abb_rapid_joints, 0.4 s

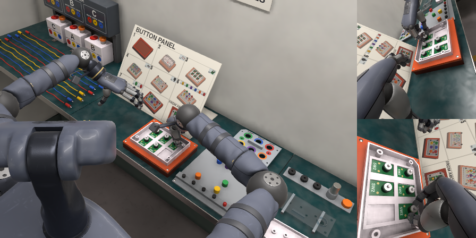R joints 87 11 -88 81 67 -60 23, 593 85 897, 6 -10 -99, 65 75 -4, 5, tips 15 33 124, 16 63 125, 6 44 69, -9 41 61, -21 40 55. L joints 79 57 -73 67 125 -76 -68, 595 330 932, 5 -17 -98, -28 94 -17, 96, tips 16 33 110, 21 -126 110, 4 -127 112, -12 -128 108, -30 -122 87. Torso joints 611. Camera -136 -293 1724, 67 34 -66, 51 -86 6
T_ROB_R: MoveAbsJ [86.7,11.1,-88.1,80.8,67.5,-60.4,23.4], vmax, fine, tool0;
T_ROB_R: g_MoveTo 5.0;
T_ROB_R: Set_thumb [14.7,33.1,124.4];
T_ROB_R: Set_index [15.8,62.5,125.2];
T_ROB_R: Set_middle [6.2,43.7,68.8];
T_ROB_R: Set_ring [-9.5,40.8,61.3];
T_ROB_R: Set_little [-21.3,40.4,55.4];
T_ROB_L: MoveAbsJ [79.2,57.2,-72.9,67.1,124.7,-75.7,-68.4], vmax, fine, tool0;
T_ROB_L: g_MoveTo 96.0;
T_ROB_L: Set_thumb [15.6,33.0,109.6];
T_ROB_L: Set_index [20.7,-126.4,110.4];
T_ROB_L: Set_middle [4.1,-126.7,111.6];
T_ROB_L: Set_ring [-12.4,-127.5,107.8];
T_ROB_L: Set_little [-29.9,-122.1,87.0];
Set_torso [611.3];

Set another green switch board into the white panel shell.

T_ROB_R: MoveAbsJ [84.9,13.9,-86.8,80.8,71.6,-55.6,21.4], vmax, fine, tool0;
T_ROB_R: g_MoveTo 2.3;
T_ROB_R: Set_thumb [15.1,34.2,124.4];
T_ROB_R: Set_index [15.8,61.4,125.2];
T_ROB_R: Set_middle [7.2,43.7,68.6];
T_ROB_R: Set_ring [-9.7,41.9,61.2];
T_ROB_R: Set_little [-21.0,39.7,56.0];
T_ROB_L: MoveAbsJ [79.2,57.2,-72.9,67.0,124.7,-75.8,-68.5], vmax, fine, tool0;
T_ROB_L: Set_thumb [15.5,33.1,109.6];
T_ROB_L: Set_index [20.6,-126.4,110.4];
T_ROB_L: Set_middle [4.1,-126.7,111.5];
T_ROB_L: Set_little [-29.8,-122.4,87.1];
